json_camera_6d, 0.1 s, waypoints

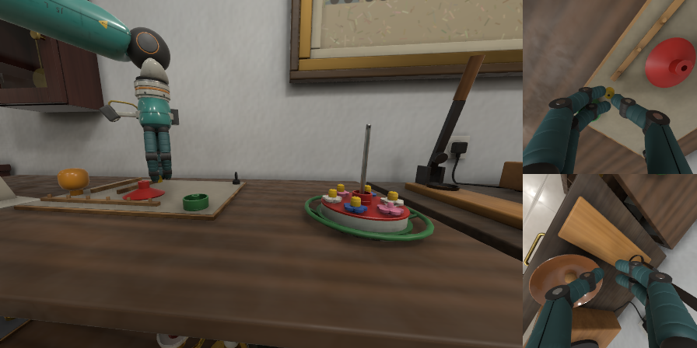R 520 -66 287, -13 84 53, -53 -51 68, 15, tips 0 -17 145, 12 16 147, -12 16 147. L -213 -2 370, 0 99 17, -48 -14 87, 3, tips 0 10 144, 12 -13 146, -12 -6 145. Base. Head 31 10. Camera 144, 0 -99 -17
{"right": {"position": [0.520, -0.066, 0.287], "rotation": [-0.835, 0.194, -0.515, -0.534, -0.509, 0.675], "gripper": 0.015, "thumb": [0.000, -0.017, 0.145], "index": [0.012, 0.016, 0.147], "middle": [-0.012, 0.016, 0.147]}, "left": {"position": [-0.213, -0.002, 0.370], "rotation": [-0.879, 0.084, -0.470, -0.478, -0.144, 0.867], "gripper": 0.003, "thumb": [0.000, 0.010, 0.144], "index": [0.012, -0.013, 0.146], "middle": [-0.012, -0.006, 0.145]}, "base": [0.000, 0.000, 0.000], "head": [0.546, 0.172]}

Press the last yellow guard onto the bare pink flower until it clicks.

{"right": {"position": [0.520, -0.066, 0.287], "rotation": [-0.835, 0.188, -0.516, -0.533, -0.507, 0.677], "gripper": 0.014, "thumb": [0.000, -0.017, 0.145], "index": [0.012, 0.016, 0.147], "middle": [-0.012, 0.016, 0.147]}, "left": {"position": [-0.132, 0.000, 0.344], "rotation": [-1.000, 0.006, 0.006, 0.005, -0.159, 0.987], "gripper": 0.000, "thumb": [0.000, 0.006, 0.142], "index": [0.012, -0.005, 0.144], "middle": [-0.012, -0.005, 0.145]}, "base": [-0.001, 0.000, 0.000], "head": [0.544, 0.172]}
